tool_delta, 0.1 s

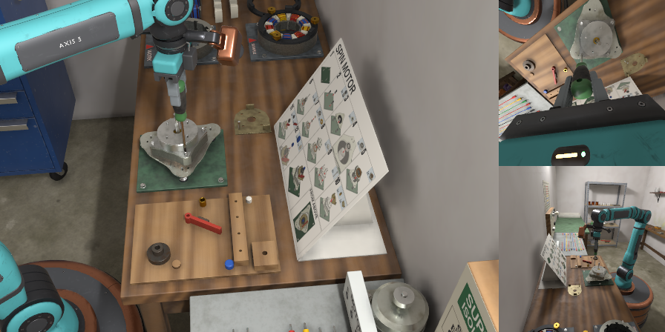R -160 751 923, 0 100 0, 21 0 98, 31. Camera 1801, -1 73 69, 100 1 0

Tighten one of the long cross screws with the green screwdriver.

R500501500500500432490
